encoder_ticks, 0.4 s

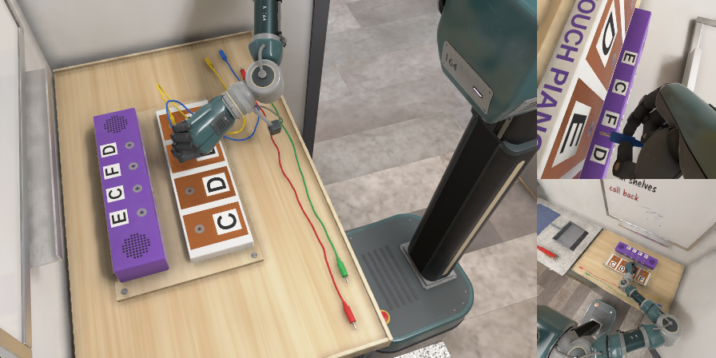R joints 82 56 -119 118 -16 -55 41, 581 -187 72, 75 -47 -47, 55 83 5, 1, tips 17 34 106, 19 56 108, 7 45 64, -10 42 57, -22 41 52. Torso joints 726. Base. Camera 618 459 824, -20 -54 -82, -93 35 -1
2986,2685,697,3388,1865,1417,2512,1,17,34,106,19,56,108,7,45,64,-10,42,57,-22,41,52,726,0,0,2048

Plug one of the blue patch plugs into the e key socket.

2980,2684,699,3385,1858,1416,2518,0,18,39,105,20,51,105,7,45,64,-10,42,57,-21,41,52,726,0,0,2048
